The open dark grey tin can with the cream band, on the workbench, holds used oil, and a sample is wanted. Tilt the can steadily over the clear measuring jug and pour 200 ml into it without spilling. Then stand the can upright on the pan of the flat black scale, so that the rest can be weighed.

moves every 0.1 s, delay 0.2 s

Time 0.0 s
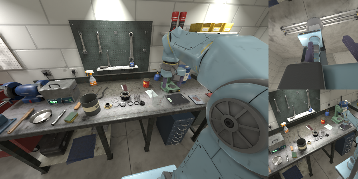C533 R543564347500600500598500517072e543525266

hold
B500504500
B500513500
B500526500
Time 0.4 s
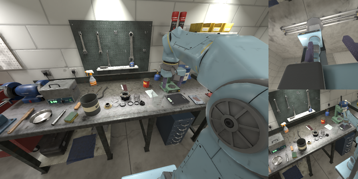C533 R543564347500600500598500517072e543525266

B500538500
B500548500
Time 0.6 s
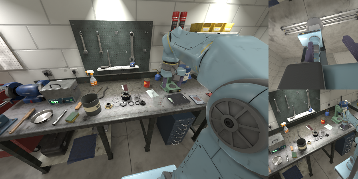C533 R543564347500600500598500517072e543525266

B500555500
B500558500
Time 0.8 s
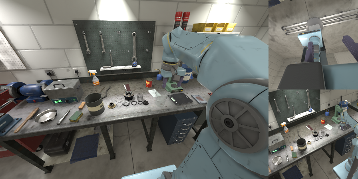C533 R543564347500600500598500517072e543525266

B499560500
B499557500
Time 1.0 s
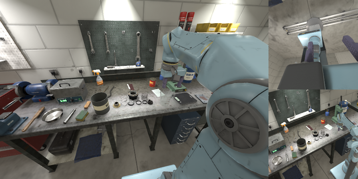C533 R543564347500600500598500517072e543525266

B500553500
B500544500
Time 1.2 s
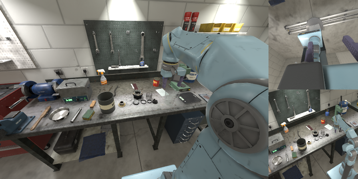C533 R543564347500600500598500517072e543525266

B500535500
B500522500
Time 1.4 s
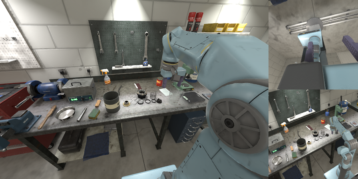C533 R543564347500600500598500517072e544525266

B500510500
hold
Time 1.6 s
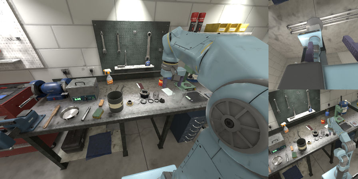C533 R543564347500600500598500517072e544525266

hold
hold
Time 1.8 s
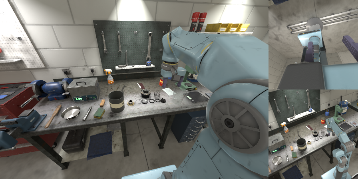C533 R543564347500600500598500517072e543525266

hold
hold
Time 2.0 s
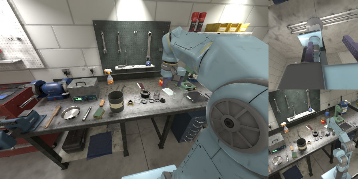C533 R543564347500600500598500517072e543525266

R494504503500498500500
R486508507500496500497
R475514513500494500500
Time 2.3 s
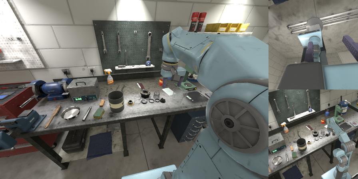C533 R543564347500600500598500518072e543525267

R468519517500492500494
R463521518500490500500
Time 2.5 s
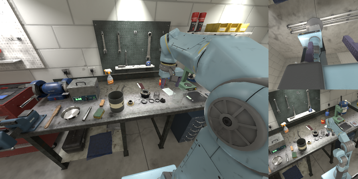C533 R539566349500600500598500521070e543525269

R460523520500489500496
R460523520500490500500
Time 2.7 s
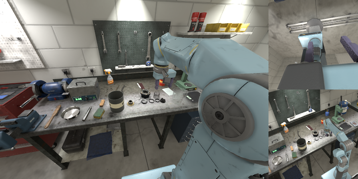C533 R531571353500600500596500528066e542525274

R461522520500490500497
R461522520500489501500
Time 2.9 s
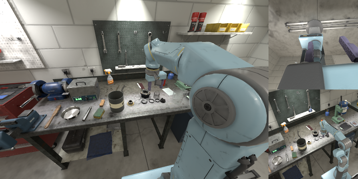C533 R522576358501600500593500536062e541526280

R460523520501489501497
R460523520501490500500
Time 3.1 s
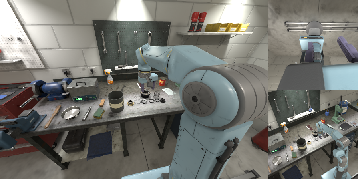C533 R513581362501600500590500544059e539527287

R460522519500490500497
R459523521500489500500
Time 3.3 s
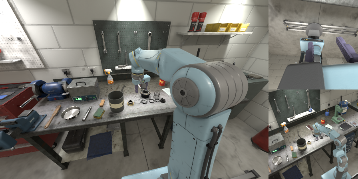C533 R505586367500600500586500551056e536529294

R460523521500489500496
R460523520500490501500
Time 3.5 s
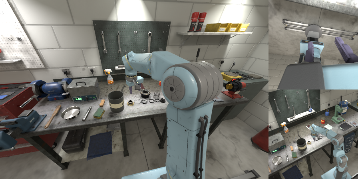C533 R496591371501600500582500558053e532532301

R460523520500490501497
R460523520501489500500
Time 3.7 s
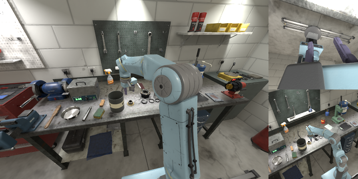C533 R487596376501600500577500564049e528536309

R461522520501489500497
R460522521500490501500
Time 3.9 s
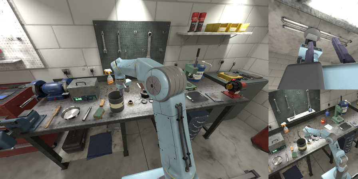C533 R478601380500600499571500570046e523540316

R461521521500491501497
R461520520501492500500
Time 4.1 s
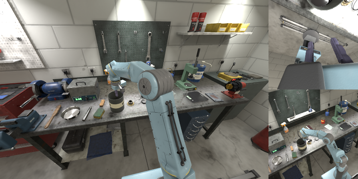C533 R469606385500600500565500576043e517546323

R463518518501495500497
R472515514500498500500
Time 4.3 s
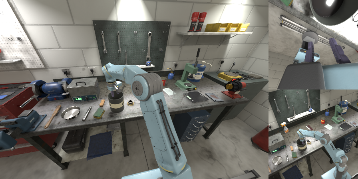C533 R460611389500600500559500580040e510554328

R481510510
R490504505
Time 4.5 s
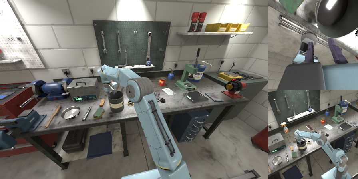C533 R452615393500600500557500582037e505560332

R497501502
hold
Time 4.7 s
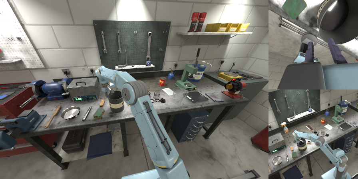C533 R449617395501600500557500582037e502563333

hold
hold
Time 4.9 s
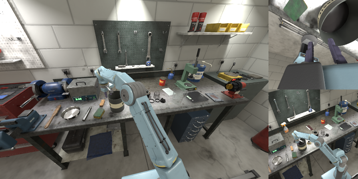C533 R448617395500600500557500582037e502563334

hold
hold
R501499500
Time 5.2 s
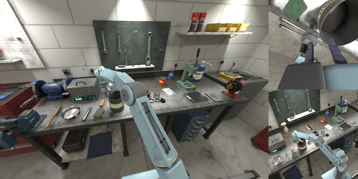C533 R449617395500600500557500582037e502563334

hold
hold
hold
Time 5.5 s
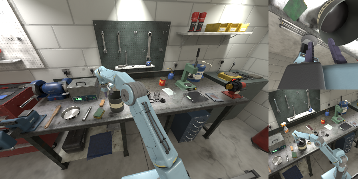C533 R449617395500600500557500582037e502563334

R502507503
R504514505
R505523507
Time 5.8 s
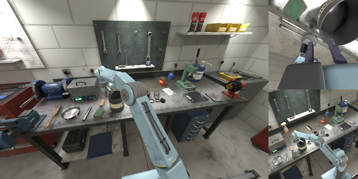C533 R449617395500600500557500582037e503563334

R506528507
R504532505
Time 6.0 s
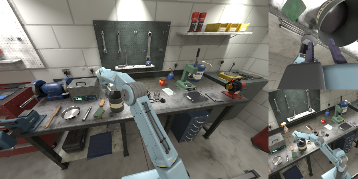C533 R450621396500600500557500582037e503564335

R502532503500500500482
R502527503
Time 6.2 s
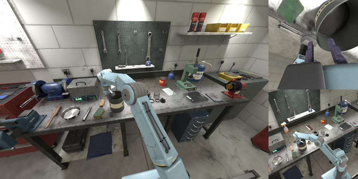C533 R451628398500600500557500582037e504566337

R503520504
R502510503
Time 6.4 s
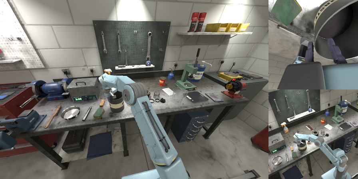C533 R452635398500600500557500582029e504568339

hold
hold
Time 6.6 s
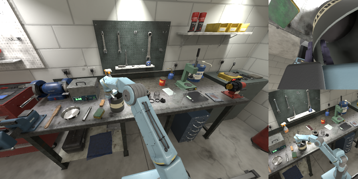C533 R452638399500600500557500582019e504568339

R501500500500500500482
hold
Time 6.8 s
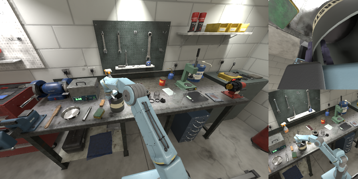C533 R452638399500600500557500582019e504568339

hold
R500500501
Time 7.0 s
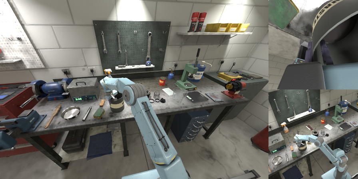C533 R452638399501600500557500582010e504568339

hold
hold
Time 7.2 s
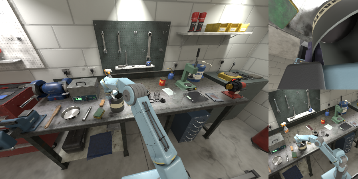C533 R452638399501600500557500582004e504568339

hold
hold
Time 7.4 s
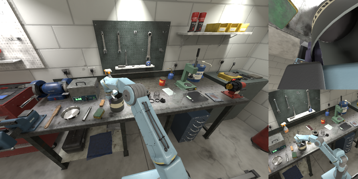C533 R452638400501600500557500582003e504568339

R499495499
R499489500
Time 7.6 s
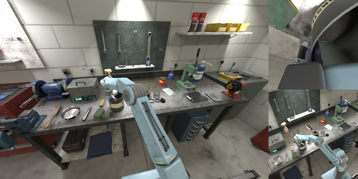C533 R452638400501600500557499582003e504568339

R500478500
R501469501
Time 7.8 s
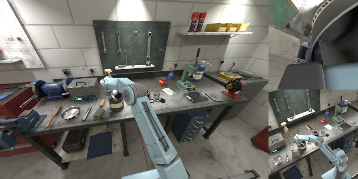C533 R452638399500600499557501582003e504569339

R500459500
R500457500
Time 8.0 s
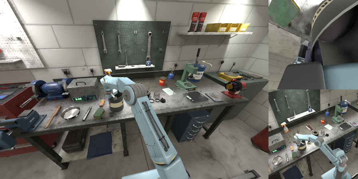C533 R452633399500600498557502582003e504567338

R501460500
R501469500
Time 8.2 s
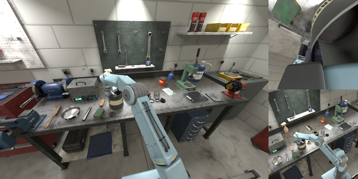C533 R452624399500600498557502582003e504566337

R500477500502500500500
R500483500
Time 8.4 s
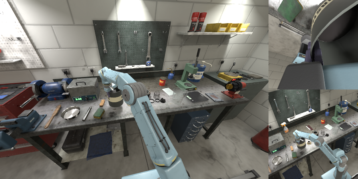C533 R452617399500600498557501582003e503565336

R500490500
hold
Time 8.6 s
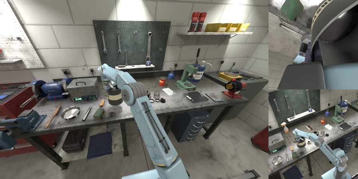C533 R452613399499600499557502582003e503565335

hold
R501497500502500499500
